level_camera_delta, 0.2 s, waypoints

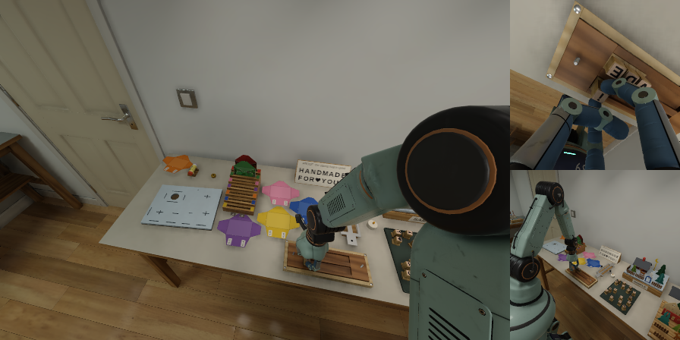R 172 678 264, -1 100 0, 99 1 -17, 26, tips 0 29 102, 14 9 147, -15 9 147. Base. Head 11 44. Camera 737, 0 70 71, 100 0 0

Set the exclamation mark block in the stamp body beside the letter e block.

R499504500500500500485t500500500i492500497m508499497 B500500500
